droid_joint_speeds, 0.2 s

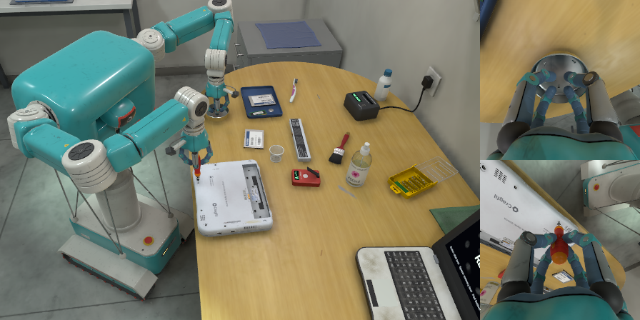R joints 104 42 -70 94 103 -94 -46, 467 -77 876, -1 3 -100, -51 86 3, 17, tips 0 -15 121, 14 0 122, 0 14 122, -16 0 122. L joints 81 87 -70 140 -85 81 16, 332 293 775, 0 0 -100, 58 -82 0, 22, tips 0 17 123, 17 0 123, 0 -18 124, -17 0 123. Torso joints 251. Base. Camera 921 -764 1674, -30 65 -69, 90 44 3

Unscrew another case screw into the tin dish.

[-0.05, -0.04, 0.10, -0.06, -0.02, -0.13, -2.20, 0.99, 0.000, 0.000, 0.000, 0.000, 0.000, 0.000, 0.000, 0.000, 0.000, 0.000, 0.000, -0.005, 0.01, 0.01, 0.01, 0.01, 0.02, 0.01, 0.00, 0.83, 0.000, 0.000, 0.000, 0.000, 0.000, 0.000, 0.000, 0.000, 0.000, 0.000, 0.000, 0.000, -0.006, 0.000, 0.000, 0.00]
